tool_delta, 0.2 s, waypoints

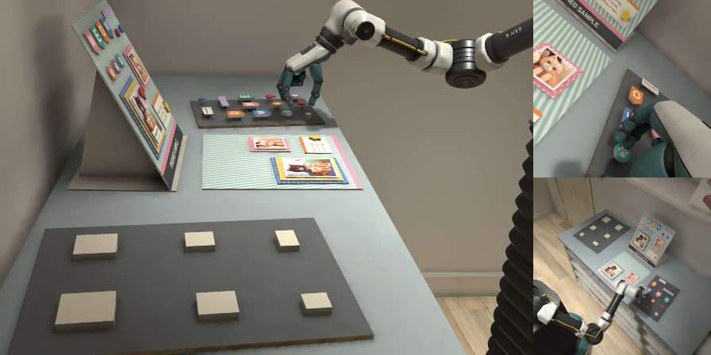R 98 445 1533, 0 100 0, -99 0 -13, 38, tips 15 20 124, 24 73 125, 6 73 125, -10 41 66, -22 39 59. Base. Camera 506, 1 39 92, 100 -4 0

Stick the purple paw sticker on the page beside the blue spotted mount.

R401487490499500495500t499499500i500500500m500500500r500500500l500500499 B500500500
